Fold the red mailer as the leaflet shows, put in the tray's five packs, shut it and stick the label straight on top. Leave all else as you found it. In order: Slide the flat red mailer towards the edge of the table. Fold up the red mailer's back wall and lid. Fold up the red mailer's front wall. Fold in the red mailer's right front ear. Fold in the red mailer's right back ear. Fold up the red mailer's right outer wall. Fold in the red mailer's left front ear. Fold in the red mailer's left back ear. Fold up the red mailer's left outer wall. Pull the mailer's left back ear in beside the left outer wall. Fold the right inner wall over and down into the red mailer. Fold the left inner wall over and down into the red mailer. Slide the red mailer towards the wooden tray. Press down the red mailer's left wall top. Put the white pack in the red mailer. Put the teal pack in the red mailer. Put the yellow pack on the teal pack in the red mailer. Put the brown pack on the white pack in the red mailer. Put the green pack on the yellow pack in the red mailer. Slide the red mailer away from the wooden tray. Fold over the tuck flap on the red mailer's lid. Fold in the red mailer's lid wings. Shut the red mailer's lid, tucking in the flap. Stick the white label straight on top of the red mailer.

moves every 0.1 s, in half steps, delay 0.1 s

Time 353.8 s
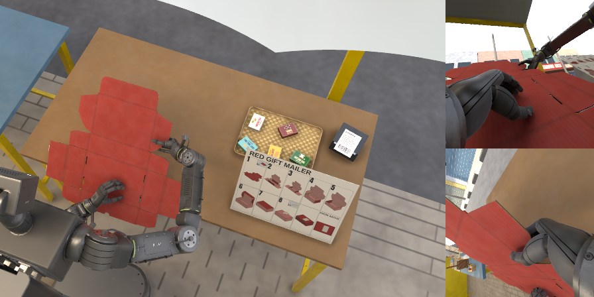C563 R453889462403503525519572567008t513526604i518548605m503546606r489548603l477547592e481876360 L416933424588535533483587453038t517483604i517434605m503432605r491427602l478427591e322903362

Rt500505500i500494500m500500499 Lt496506500
Rt500505500 Li500498500
Rt500505500 Lt496506500
Rt500503499i499497499m500499500r500499499
R498500501502500499500t500507497i499494498m500498499r500498499l500498499 Lt496507500
R499502502504500499500t501511495i499492497m500497499 L500504506493500504500
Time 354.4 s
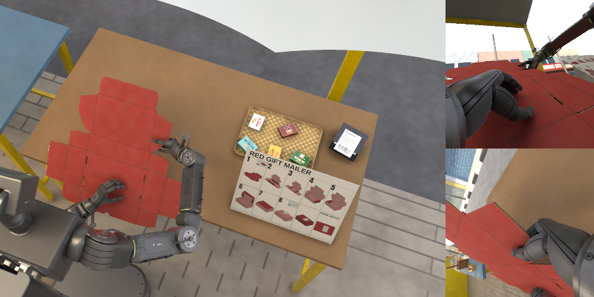C563 R453889462403503525519572567001t513532605i518544606m503546605r489548602l477544592e481876360 L416933424588535533483587453041t517484604i517431605m503430605r491428602l478427591e322903362

R499504504508500498500t501512496 L500502508485500506500
R501508504513500495500t501512496i499492497m500497499 L500502508474500511500t496506501
R503512503518498491500l501499500 L501500510467502515500
R502516501524498490500i500491497 L501500510461502516500i500499500
R502518499526496487500 L501500512457502517500
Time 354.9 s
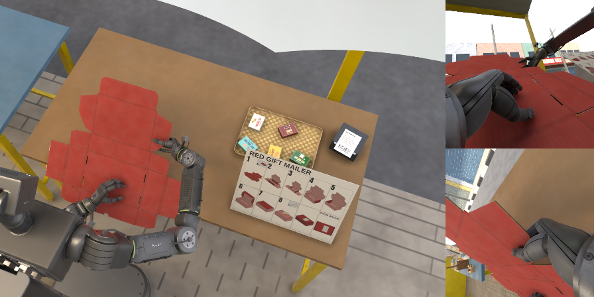C563 R453890462403504525521567572000t513533604i517544606m503545605r489547602l476544592e480877360 L416932425586542529479580444044t516487604i517431605m503430605r492428601l479427591e319903361

R500522494528498487500 L501502512455502518500
R499526490528498487500 L502502514455502518500
R495528483529498486500 L502504514455502518500
R492530477531498484500 L502504514455502518500
R488530470534498481500 L502506514455502518500m500499500
